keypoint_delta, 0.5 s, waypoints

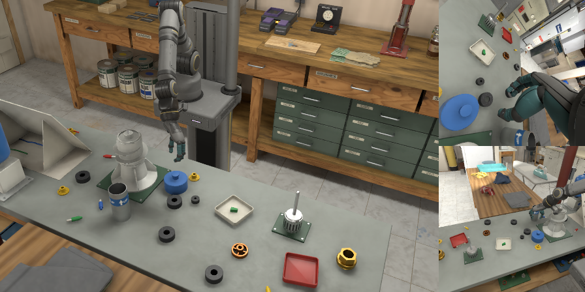R -137 837 1078, -20 98 -7, 50 4 -86, 38, tips 13 14 104, 20 64 105, 5 65 106. Base. Camera 1014, 1 60 80, 100 -2 0

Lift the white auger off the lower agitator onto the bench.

R410427598475486416505482455t500500500i500500500m500500500
